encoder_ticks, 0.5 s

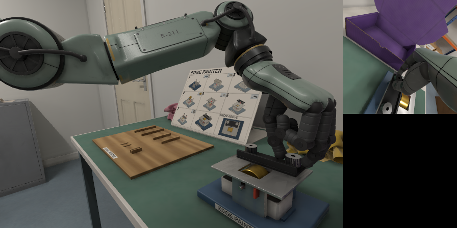R joints 32 55 48 -33 -88 63, 673 -487 100, 0 2 -100, -15 -99 -2, 11, tips 21 35 148, 21 77 149, 9 53 84, -13 50 75. Torso joints 576. Camera 310 -566 251, 68 70 -20, 71 -70 -7
2410,2679,2591,1678,1048,2768,11,21,35,148,21,77,149,9,53,84,-13,50,75,576

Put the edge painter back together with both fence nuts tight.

2410,2679,2590,1678,1048,2768,0,3,43,148,38,69,149,9,53,84,-13,50,75,576
